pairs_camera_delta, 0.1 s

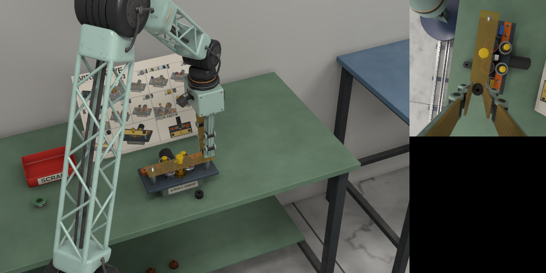R 5 33 1830, 4 79 61, -38 -55 74, 26. Base. Camera 1298, -4 -79 -61

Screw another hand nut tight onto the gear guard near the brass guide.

position x=+0 y=+0 z=+0 rotation rx=+0.7 ry=+16.1 rz=+12.5 grip=-26 | base forward=+0 left=+0 turn_left=+0.0
